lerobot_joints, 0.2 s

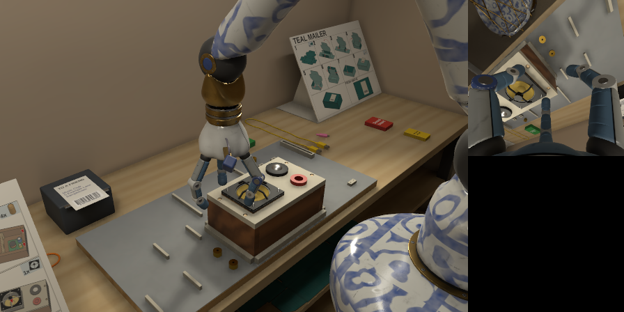R joints -37 23 -21 118 12 41 -15, 437 130 157, 1 0 -100, 92 40 0, 76, tips 0 -47 147, 39 22 147, -40 23 147. Torso joints 593. Base. Camera -30 545 584, 64 -60 -49, -68 -73 0
{"j1.pos": -37.3, "j2.pos": 23.4, "j3.pos": -21.2, "j4.pos": 117.6, "j5.pos": 12.1, "j6.pos": 40.8, "j7.pos": -14.9, "grip.pos": 53, "thumb_x.pos": 0.0, "thumb_y.pos": -46.5, "thumb_z.pos": 146.8, "index_x.pos": 39.1, "index_y.pos": 22.4, "index_z.pos": 146.6, "middle_x.pos": -40.0, "middle_y.pos": 22.9, "middle_z.pos": 146.7, "t1.pos": 592.7, "forward.pos": 0.0, "left.pos": 0.0, "turn_left.pos": 0.0}

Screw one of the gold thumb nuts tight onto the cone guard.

{"j1.pos": -37.4, "j2.pos": 24.0, "j3.pos": -20.0, "j4.pos": 117.3, "j5.pos": 12.2, "j6.pos": 40.3, "j7.pos": -16.2, "grip.pos": 47, "thumb_x.pos": 0.0, "thumb_y.pos": -41.4, "thumb_z.pos": 146.8, "index_x.pos": 35.1, "index_y.pos": 19.9, "index_z.pos": 146.6, "middle_x.pos": -36.0, "middle_y.pos": 20.9, "middle_z.pos": 146.8, "t1.pos": 592.7, "forward.pos": 0.0, "left.pos": -0.1, "turn_left.pos": 0.0}
